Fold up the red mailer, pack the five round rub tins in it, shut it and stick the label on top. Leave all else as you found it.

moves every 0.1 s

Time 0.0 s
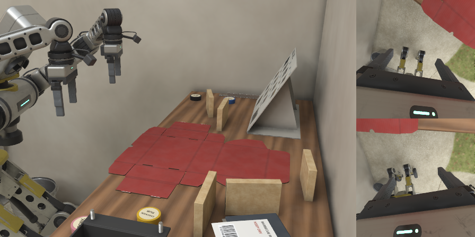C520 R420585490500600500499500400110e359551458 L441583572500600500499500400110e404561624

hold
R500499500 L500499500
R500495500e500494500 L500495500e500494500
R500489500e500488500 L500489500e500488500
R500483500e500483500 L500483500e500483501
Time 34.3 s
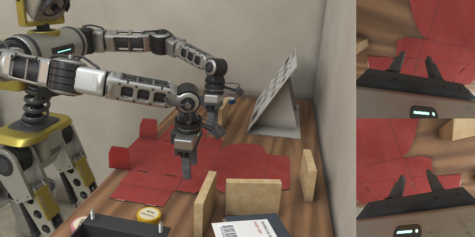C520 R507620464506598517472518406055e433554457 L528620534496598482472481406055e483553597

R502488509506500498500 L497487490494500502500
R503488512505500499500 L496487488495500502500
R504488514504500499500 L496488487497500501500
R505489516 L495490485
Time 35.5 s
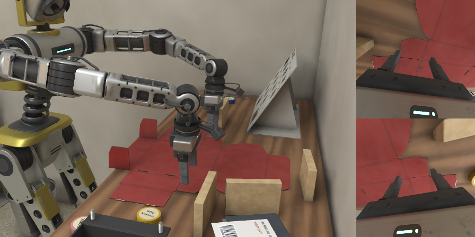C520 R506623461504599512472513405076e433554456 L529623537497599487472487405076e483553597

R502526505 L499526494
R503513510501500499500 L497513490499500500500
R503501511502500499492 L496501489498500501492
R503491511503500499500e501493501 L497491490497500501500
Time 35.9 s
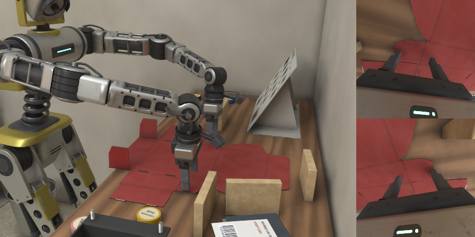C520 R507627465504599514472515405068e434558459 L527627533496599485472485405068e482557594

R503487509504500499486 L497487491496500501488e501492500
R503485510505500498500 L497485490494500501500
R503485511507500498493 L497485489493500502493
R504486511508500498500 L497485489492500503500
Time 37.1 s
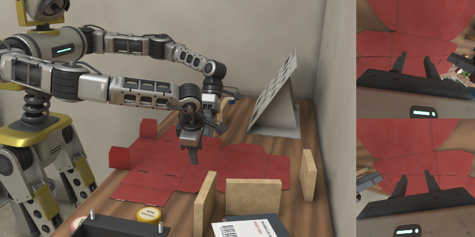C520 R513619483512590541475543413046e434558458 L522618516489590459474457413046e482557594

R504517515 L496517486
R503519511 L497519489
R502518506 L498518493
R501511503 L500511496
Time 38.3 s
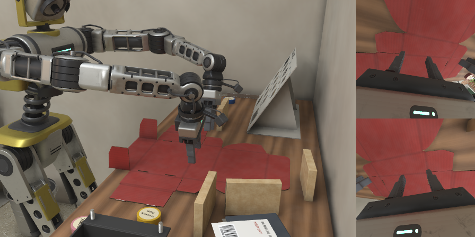C520 R510613475507597523473524407055e435552459 L525613524494597475473475407055e482551592

R495474481487500504500 L505474518513500496500e499478495
R497482490492500503500 L502481510508500498500
R499494497 L501494504
R500501500 L501501500501500500500
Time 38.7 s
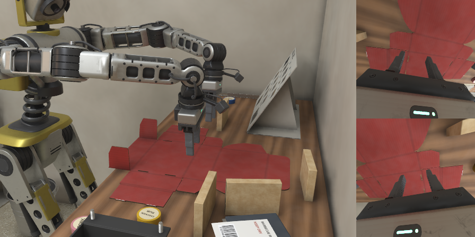C520 R509607472504599514472514405055e435546460 L526607528496599485472485405055e482545591

R500500500
R499502498499500500525 L500502502501500500525
R496515487497500501500 L504514514503500499500
R494531477494499502527 L508530525506500498521
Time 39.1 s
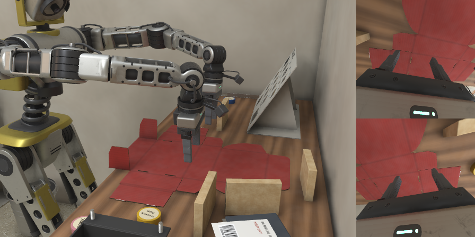C520 R508611468503599511472511405090e435547460 L527611531498599489472488405090e482546591

R494541478494499502500 L508541525506500498500
R496542485495500501500 L505543517504500499500
R498538493 L502538508
R500530499 L500530501501500500500
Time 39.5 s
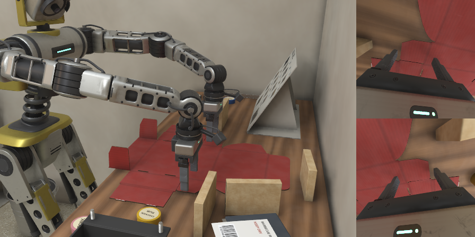C520 R507628463502600505472505404090e435556460 L529628537499600494472494404091e482555593

R502517504 L499517496
R502505507 L498506493
R502500507 L498500493
R502500505 L498500495
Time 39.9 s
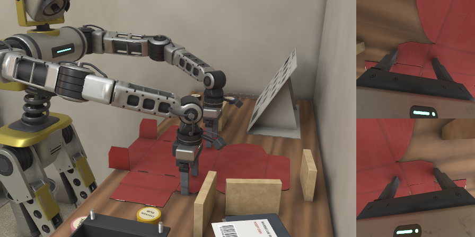C520 R507631464502600504472505404091e436559462 L528631536499600495472494404092e482558590

L499500495500500500500
R501498505 L499498496
R501491505499500500500 L498491495501500500500e499491496
R502483506497500501500e503486504 L497483494502500499500
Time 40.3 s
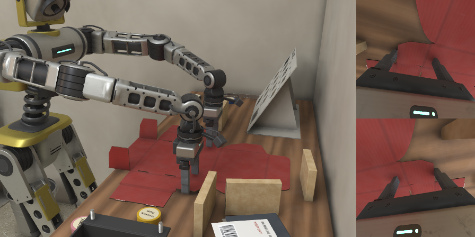C520 R507629464501600502472502404091e436558462 L528629535500600497473497404092e482556589

R503476511494499502500 L495475489505500498500
R505472518492499502500 L494472484508500498500
R506474525492500502500 L492474476508501498500
R507479526495500502500 L492478475506501499500
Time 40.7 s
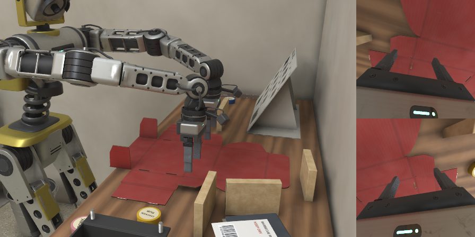C520 R509618472498600491472490404090e439551468 L526618528503600508472508404091e479551580

R502481507503500499500 L498482493498500501500
R497486488512500497500 L504486512489500503500
R493500474516500496500 L508500525484500504500
R492514474515500496500 L508513527484500504500
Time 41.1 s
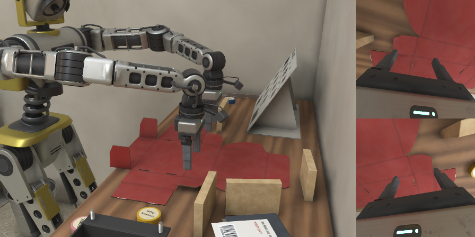C520 R508615467502600506472507404090e436550462 L527615533499600493472493404091e481548589

R494513482509500497500 L505513518490499503500
hold
R500500499
hold
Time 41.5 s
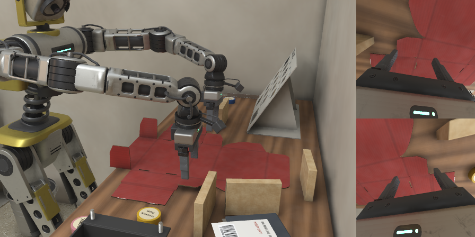C520 R507618464504599512473512405090e433552457 L528617536497599487473486405091e483551597

hold
R501512502 L501513506
R501524503500499500500 L502525511e500509506
R501528503501499500500 L502529509499500501500
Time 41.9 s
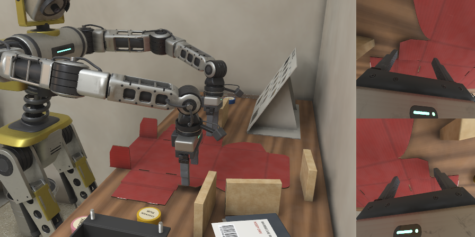C520 R507624465504599512473513404090e434555458 L529624539497599487473487405091e483553598

R501522502502500499500 L500522502
R502513506 L497513495499500500500
R503503510501500500500e505499507 L497503490
R503494510502500500500 L498492491498500500500
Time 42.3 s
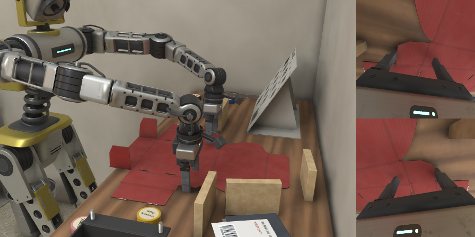C520 R508629467504599514473514405091e435559460 L528629537497599486473485405092e483556597

R502487508504500499500 L498484492496500501500
R502483511507499498500 L497479490492500502500
R503481514509499497500 L496479488490500503500
R504481516511500497500 L495480485489500504500
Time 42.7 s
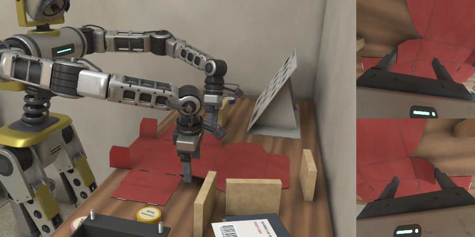C520 R509621471507597523474524406091e434556458 L527620534494597476474475407091e483554600

R504483516512500497485 L495482484489500503485
R503487513510500498500 L496487487491500503500
R503492511506500498472 L497492489493501502471e500498501
R503494510503500499500 L497496489
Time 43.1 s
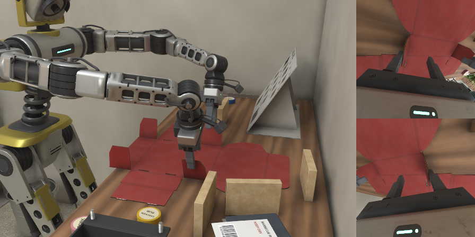C520 R511616476510593534475536410063e433555457 L526615529491593465474463411062e483554601

R503495511502500500492 L496498487498500500493
R504498514503500499500 L495501485497500501500
R505502516505500498491 L495503484495500502491
R505506517505500499500 L496506483495500501500
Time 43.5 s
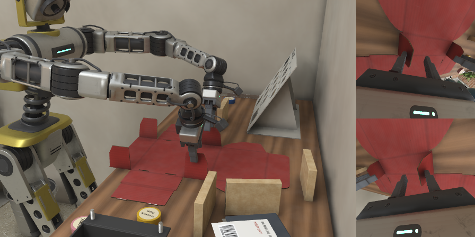C520 R512616482511591539475541412046e434556458 L524616522489591460475459413046e483555598

R505510517503500499500 L496510483497500501500
R505514516 L495515484
R504518514 L496517485
R503520510 L497519489
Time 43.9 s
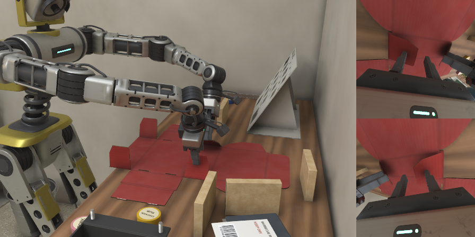C520 R514622489512591541476542413046e436560462 L522622516488590459475457413046e482559593

R502519507 L499519493
R501512503 L500512497
L500504499
hold
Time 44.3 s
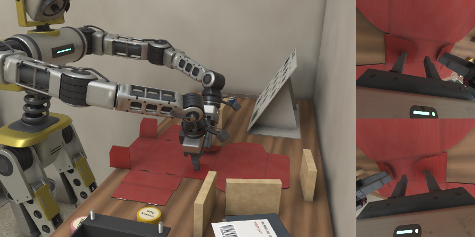C520 R514626490512591541476542413046e437563464 L522626514489590459475457413046e481562590

R499498498 L501498502
R497484489496500502500e498484495 L503484512504500499500
R494469478491500503509 L506469523509500497509
R492468473488500503500 L508468528512500496500
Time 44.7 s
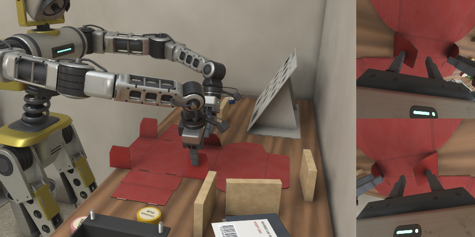C520 R513618484510594533475534409055e436557462 L523617521491594466474465410055e482557593

R492477472487500504500 L507477528513499496500
R494477476487500504500 L506478523514499497500e499475499
R495473482487500504500 L505474519513500497500
R496481490492500502500 L503480510508500498500
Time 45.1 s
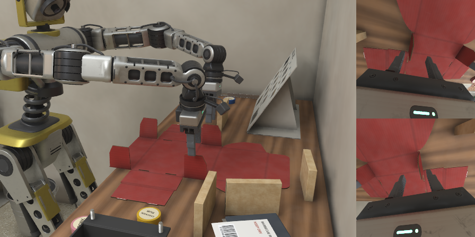C520 R510607474505599515473515405055e436548461 L526607530497599484473484405055e482546594

R499493496497500501500 L501493503503500499500
R500501499
hold
R497500500500500500505 L498500502500500500505
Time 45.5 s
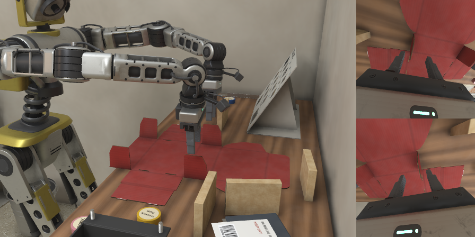C520 R510607474504599514473514405056e436547461 L526607530497599485473485405055e482545594

R482500494499500500500e485490478 L487501514501500500500
R465501488498500500508 L475501527502500499511
R455505483498500501500 L470505537503500499500
R454510480497500501511 L472511541503500500511
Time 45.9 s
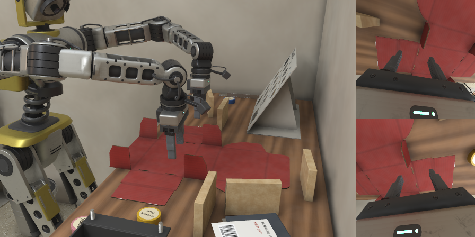C520 R495609468504599511473511404078e426543448 L516608542498599488473488404079e482542608

R459519475497500501500 L479521543503500500500e494499542
R464526471497500501510 L485527543503500500511
R467531470497500502500e476507481 L488531542503500500500
R469533471497500502500 L489534540503500500500
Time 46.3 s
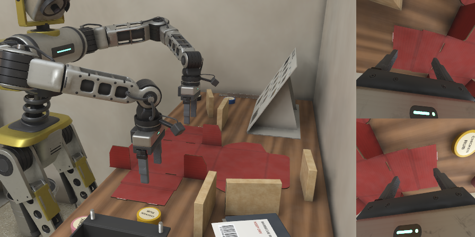C520 R480620456502600506473506404089e413545437 L509620560499600492473492404090e479544624

R478533480 L492533528
R489532491 L496532513502500500500
R498522498 L499522503
R500510499 L500510500
